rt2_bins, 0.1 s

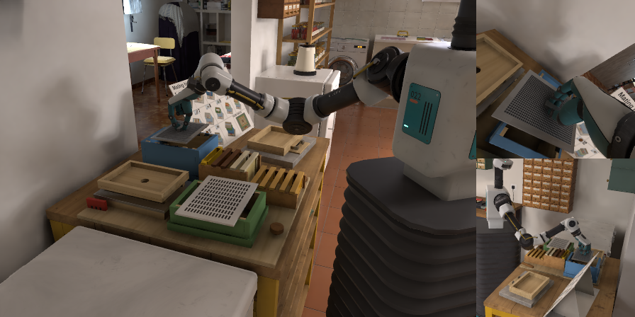R 509 -550 169, 0 -1 -100, 83 -55 1, 6, tips 15 35 124, 24 56 125, 7 56 126, -10 40 61, -21 40 55. Base. Camera 620 585 572, -24 -88 -42, -97 25 1

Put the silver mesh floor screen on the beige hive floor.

0 126 136 131 128 128 132 255 128 128 128 128 128 128 128 128 128 128 128 127 128 128 128 128 128 128
